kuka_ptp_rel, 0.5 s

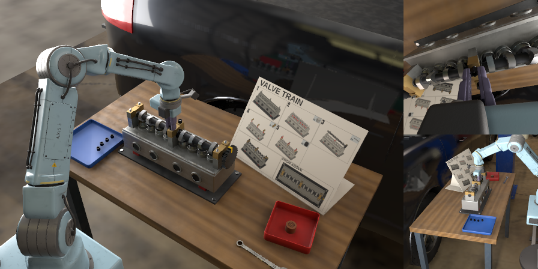R joints -33 36 -48 96 10 72 141, 575 12 195, 0 0 -100, 8 100 0, 12. Torso joints 492. Base. Camera -224 -666 1030, 63 44 -64, 57 -82 0

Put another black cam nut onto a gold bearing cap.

PTP_REL {A1 -0.11, A2 0.06, A3 -0.12, A4 -0.04, A5 0.08, A6 0.01, A7 0.35}
GRIP(26.9)
